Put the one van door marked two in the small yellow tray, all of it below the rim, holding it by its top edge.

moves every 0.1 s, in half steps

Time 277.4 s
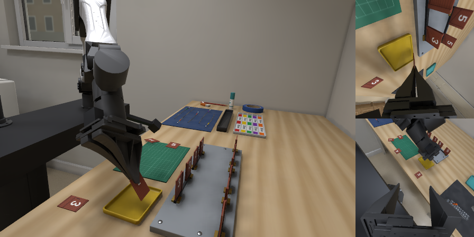C516 R424524331566568532552489415075 L485559335528567431578442475000

L508552511510498523500
L500550512
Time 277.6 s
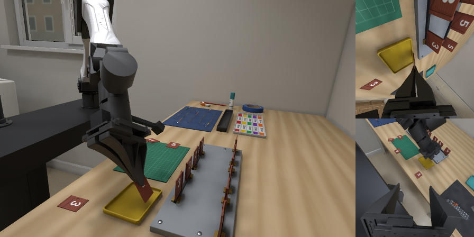C516 R424524331566568532552489415075 L487561336526569432580445475000

hold
L492532503
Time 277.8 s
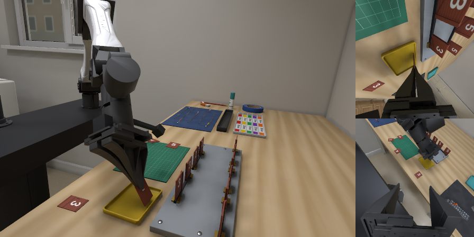C516 R424524331566568532552489415075 L486563337524571433581448474000

L496522501
hold
L500518498503500506500
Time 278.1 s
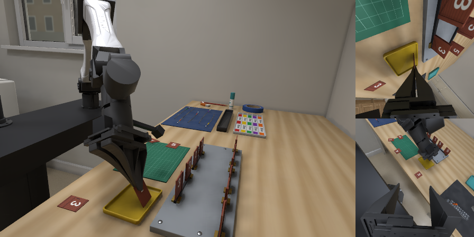C516 R424524331566568532552489415075 L486563337523571433582448474000

L498528502
L497540505503500506540
